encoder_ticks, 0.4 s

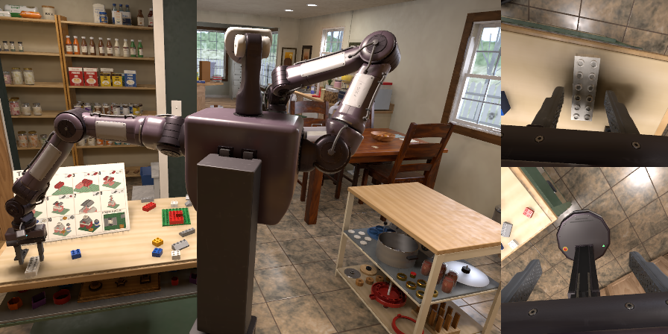R joints 158 22 -114 127 -51 52 -159, 306 -34 447, 0 0 -100, 0 -100 0, 110. L joints 54 101 -146 61 1 35 117, -9 744 55, 0 0 -100, -58 82 0, 50. Torso joints 886. Base. Camera -807 -198 789, 92 20 -33, 23 -97 5
3844,2297,756,3497,1468,2636,236,110,2667,3194,392,2744,2062,2447,3381,50,886,0,0,2048

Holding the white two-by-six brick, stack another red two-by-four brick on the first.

3842,2295,754,3497,1469,2632,237,110,2505,3102,372,2697,2285,2421,3581,50,888,0,0,2048
